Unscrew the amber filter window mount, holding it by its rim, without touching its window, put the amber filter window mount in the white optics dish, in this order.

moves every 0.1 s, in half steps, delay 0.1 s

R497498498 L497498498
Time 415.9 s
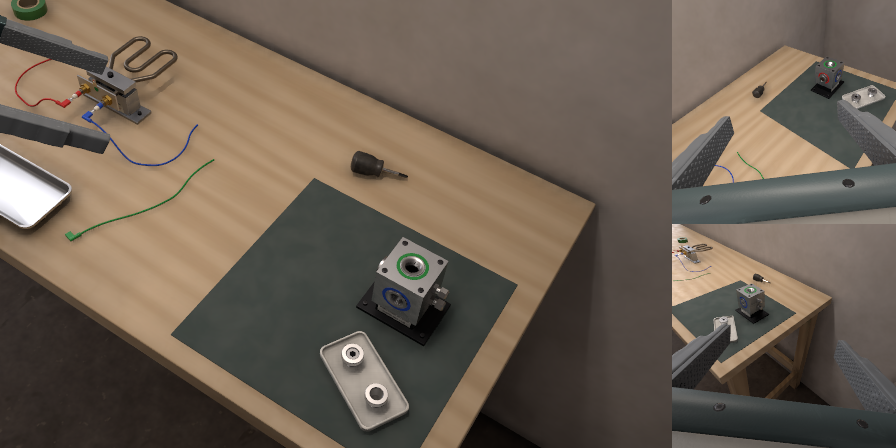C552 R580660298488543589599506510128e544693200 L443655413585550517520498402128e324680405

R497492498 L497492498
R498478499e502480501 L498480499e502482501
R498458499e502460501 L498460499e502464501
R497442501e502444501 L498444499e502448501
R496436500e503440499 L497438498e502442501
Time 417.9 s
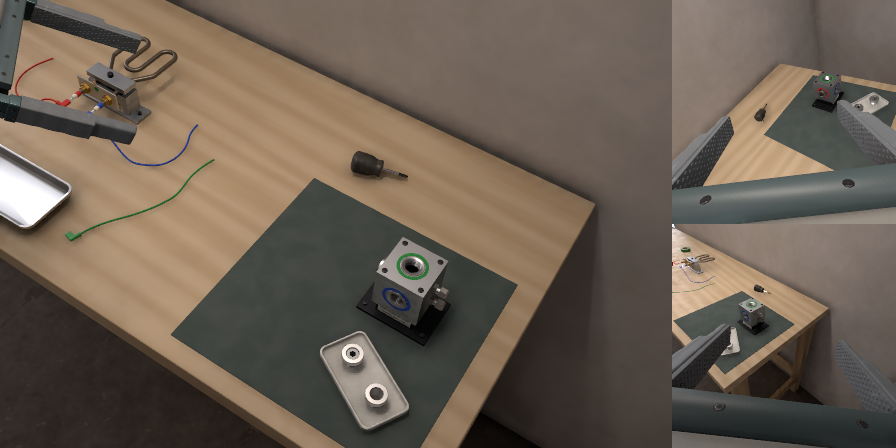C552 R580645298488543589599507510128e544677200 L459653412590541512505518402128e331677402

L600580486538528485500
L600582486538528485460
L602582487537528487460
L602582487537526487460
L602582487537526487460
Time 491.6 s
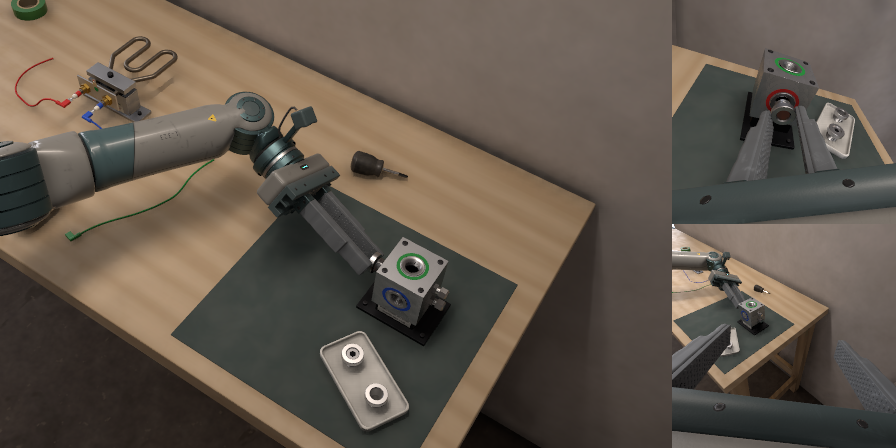C552 R581645298488543589599507510128e544678200 L524712399569534435454452426029e408675396

L456496505484482537500
L468496496478476550500
L480496486475472560500
L483496481473470563500
L483496477472468565500
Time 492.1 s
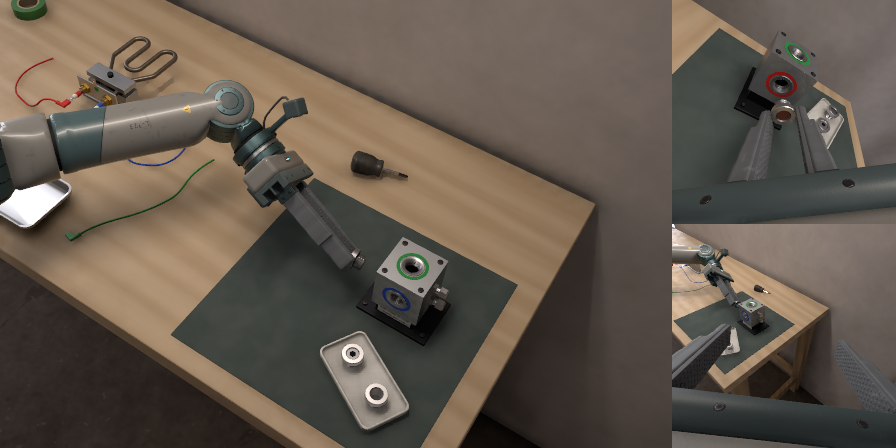C552 R580645298488543589599506510128e544678200 L518712399565547440484432429029e397670403

L483494474472468565500
L485494470473470563500
L485494466473470563500
L489494464472470565500
L492494461474468566500
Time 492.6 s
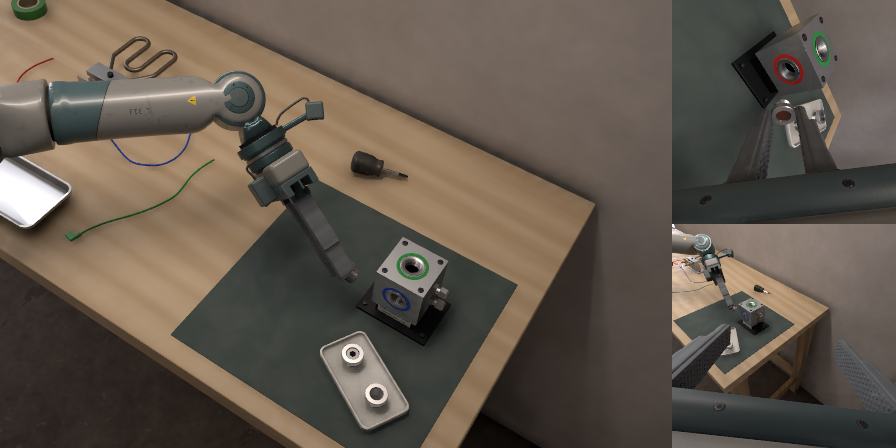C552 R580645298488543589599507510128e544678200 L515711393552563443535423447029e399659407

L499494458477464561500
L504496456483458557500
L508496454488450553500
L513498452494444552500
L517498450497442549500
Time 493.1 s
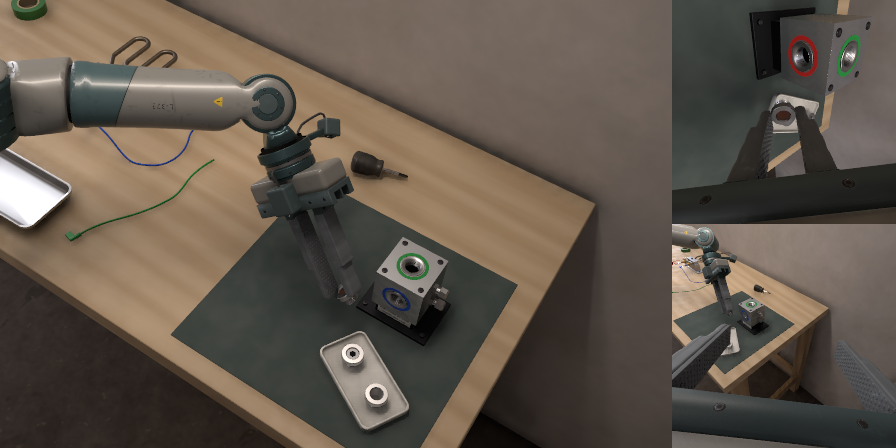C552 R580645298488543589599507510128e544678200 L517711383539576448581445480029e406648406

L524500447497442549500
L526500443497442549500
L528500442499442550500
L526500441500442548500
L526500443499444546500
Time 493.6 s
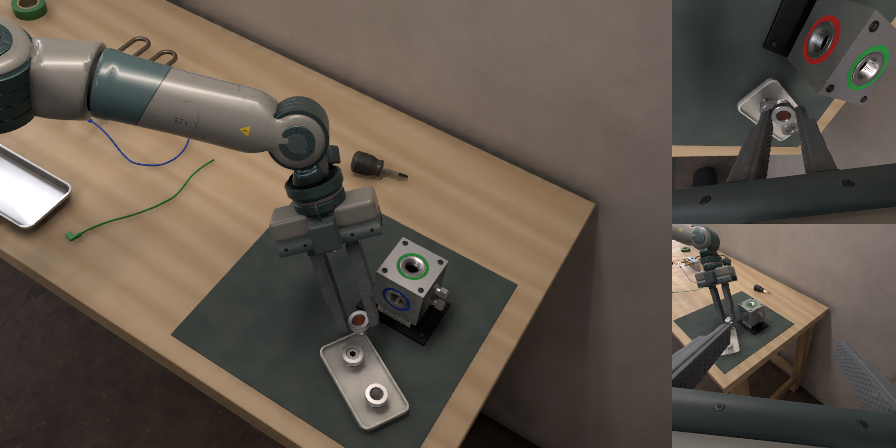C552 R580645298488543589599507510128e544678200 L522712372529587460596476516029e421634400

L522500450501450539500
L517498459500460532500
L509496475500476521500
L502498488
hold
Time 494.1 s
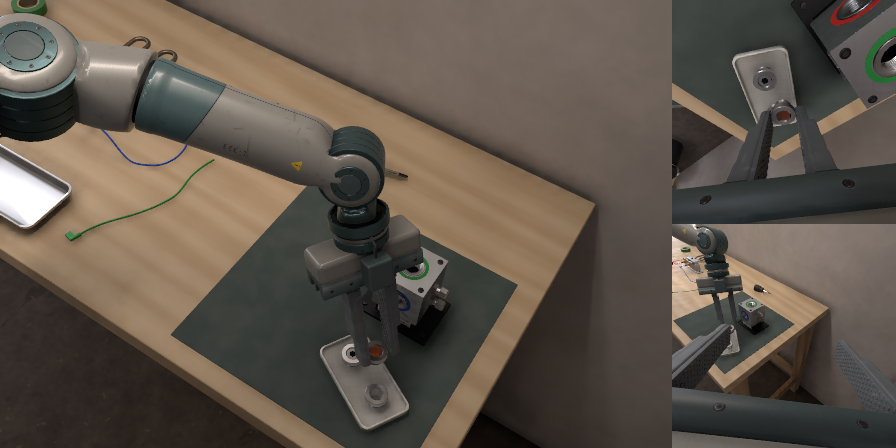C552 R581645298488543589599507510128e544678200 L527712363517593467589500545029e432628391

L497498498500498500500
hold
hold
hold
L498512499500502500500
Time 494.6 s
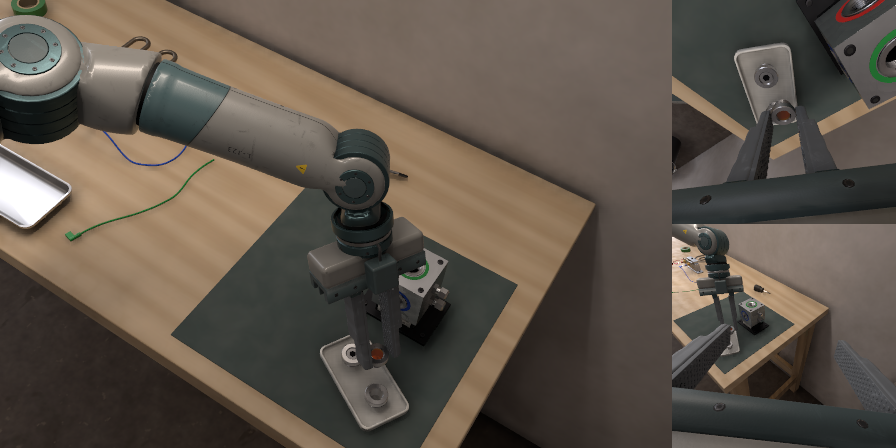C552 R580645298488543589599506510128e544678200 L527712363517593467589500546029e432628391

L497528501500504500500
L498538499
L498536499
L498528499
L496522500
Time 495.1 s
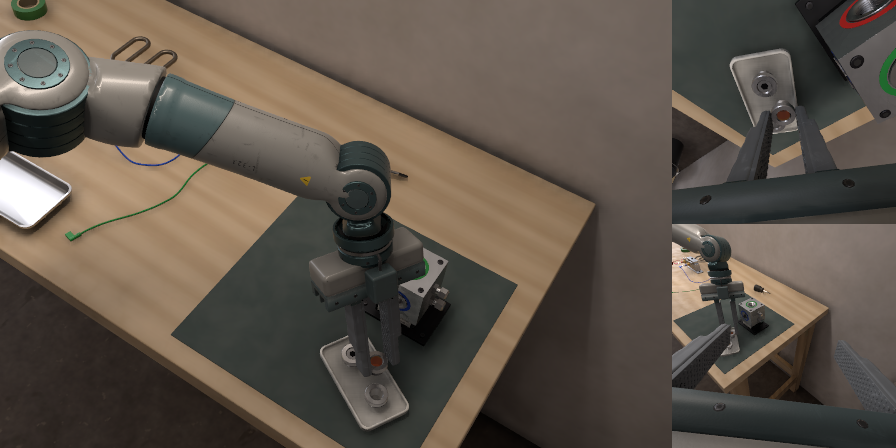C552 R580645298488543589599507510128e544678200 L527719363516593467590500544029e434633390

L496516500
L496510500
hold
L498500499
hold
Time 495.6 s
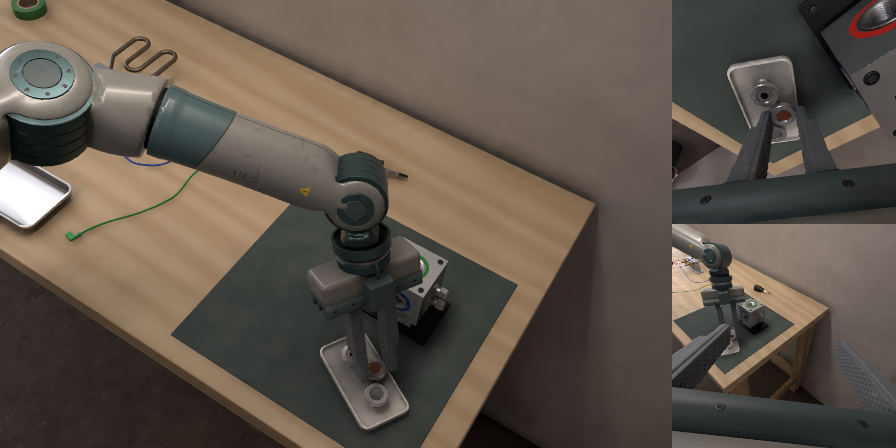C552 R580645298488543589599506510128e544678200 L527722363516593467590500545029e434635390

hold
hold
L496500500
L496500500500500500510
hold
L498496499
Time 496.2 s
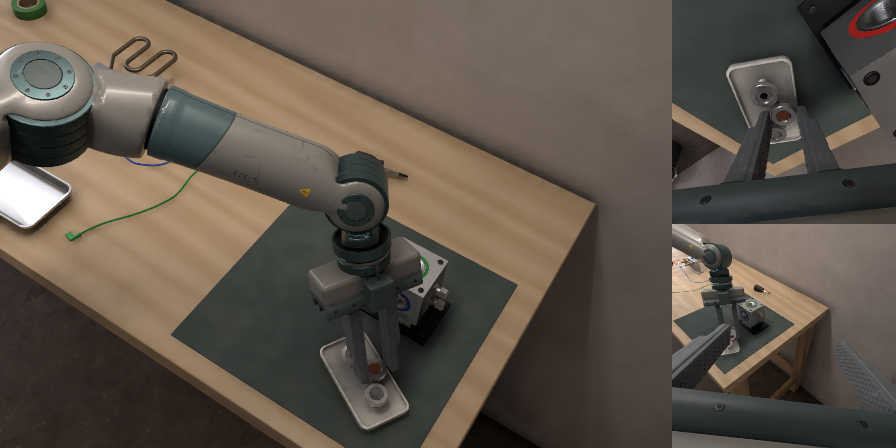C552 R580645298488543589599507510128e544678200 L527722363516593467590500545039e434635390

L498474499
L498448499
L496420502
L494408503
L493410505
